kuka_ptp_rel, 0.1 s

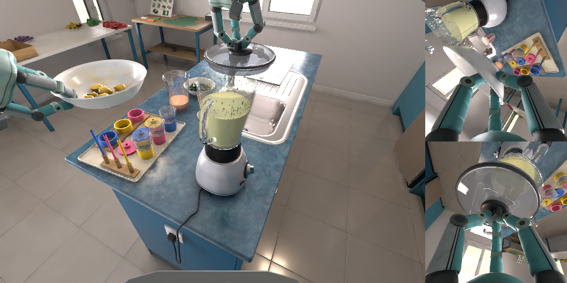R joints 132 4 -111 61 150 -115 28, 588 -48 500, 32 -19 -93, 50 86 0, 4, tips 0 -17 145, 3 5 145, -6 5 145. L joints 81 72 -41 125 127 -97 50, 455 290 429, 58 -42 -70, -58 39 -72, 0, tips 0 6 146, 5 -7 145, -5 -7 146. Torso joints 504. Base. Head 0 43. Camera 110 6 644, 73 0 -69, 0 -100 0

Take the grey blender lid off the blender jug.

R: PTP_REL {A1 0.86, A2 3.90, A3 -0.09, A4 4.04, A5 -0.73, A6 0.12, A7 0.01}
R: GRIP(46.7)
L: PTP_REL {A1 3.00, A2 -3.17, A3 -1.91, A4 1.11, A5 0.06, A6 -0.98, A7 5.57}
L: GRIP(55.1)
